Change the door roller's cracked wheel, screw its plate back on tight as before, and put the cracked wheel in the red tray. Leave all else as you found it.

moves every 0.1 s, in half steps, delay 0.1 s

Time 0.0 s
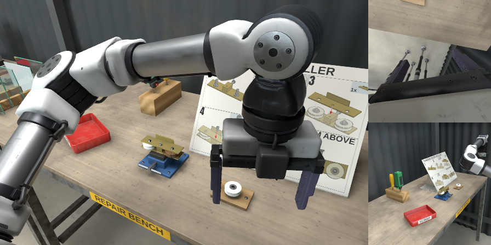C531 R525575316500600501599500488110e448541357

hold
R500496500
R500486500e500486500
R500470500e500470500
R500456500e500458500
R500446500e501452497
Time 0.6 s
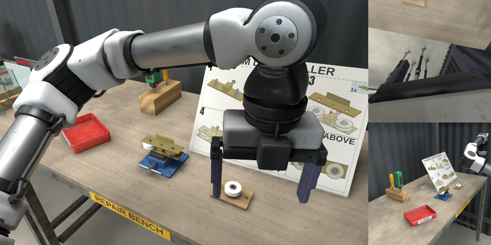C531 R525570316500600501599500488110e448538357

R500450500e501454497
R500458500e500458500
R500462500e500460500
R500460500e500460500
R500460500e500460500
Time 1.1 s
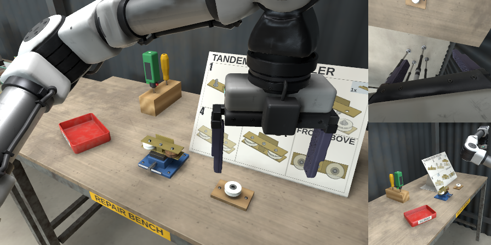C531 R525557316500600501599500488110e448524356

R500460500e500460500
R500460500e500460500
R500460500e500460500
R500460500e500460500
R500468500e499464503
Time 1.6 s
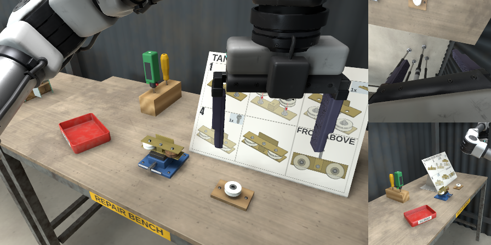C531 R525548316500600501599500488110e448516356

R500482500e499474503
hold
hold
hold
hold
